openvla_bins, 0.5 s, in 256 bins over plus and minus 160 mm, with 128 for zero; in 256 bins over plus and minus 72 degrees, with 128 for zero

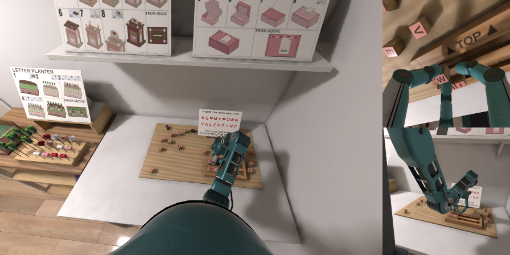R 138 178 789, -14 74 66, 41 65 -64, 25, tips 0 -18 153, 22 13 152, -17 10 153. Base. Camera 785, 0 -64 -76

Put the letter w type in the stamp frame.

128 132 132 134 129 127 18 128 128 128 128 128 128 128 128 128 128 128 128
